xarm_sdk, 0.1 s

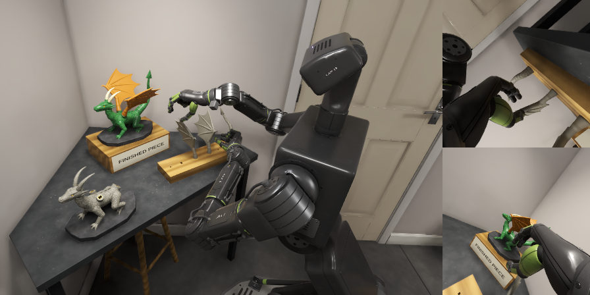R 567 -132 254, 50 20 -84, 83 17 53, 40, tips 15 19 124, 23 74 125, 6 74 125, -10 40 66, -21 39 60. L 438 -255 131, 96 -28 -7, 29 94 15, 24, tips 15 -28 124, 24 -66 126, 7 -66 125, -10 -40 66, -22 -40 59. Base. Camera -29 664 771, 37 -74 -55, -87 -49 8
right.set_servo_cartesian([567.2, -131.5, 253.9, 147.7, -4.4, 104.4])
right.set_gripper_position(351)
right.move_thumb(15.1, 19.5, 124.1)
right.move_index(23.4, 74.3, 125.2)
right.move_middle(6.0, 74.0, 125.4)
right.move_ring(-10.1, 40.3, 66.3)
right.move_little(-21.4, 39.2, 59.7)
left.set_servo_cartesian([437.9, -255.5, 130.7, 115.8, 80.1, 99.1])
left.set_gripper_position(209)
left.move_thumb(15.2, -27.6, 124.2)
left.move_index(24.2, -65.9, 125.7)
left.move_middle(6.8, -66.5, 125.2)
left.move_ring(-9.8, -39.9, 65.9)
left.move_little(-21.7, -39.6, 59.2)
base.move(0.0, 0.0, 0.0)

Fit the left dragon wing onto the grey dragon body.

right.set_servo_cartesian([567.8, -130.4, 253.7, 147.7, -4.3, 104.4])
right.set_gripper_position(355)
right.move_thumb(15.2, 19.4, 124.1)
right.move_index(23.4, 74.9, 125.2)
right.move_middle(6.0, 74.1, 125.4)
right.move_ring(-10.2, 40.4, 66.8)
right.move_little(-20.7, 38.7, 59.3)
left.set_servo_cartesian([439.2, -253.2, 129.9, 115.5, 80.1, 98.9])
left.move_thumb(14.4, -28.0, 124.2)
left.move_index(24.3, -65.2, 125.7)
left.move_ring(-9.8, -39.9, 65.7)
left.move_little(-21.3, -39.6, 58.9)
base.move(0.0, 0.1, 0.0)
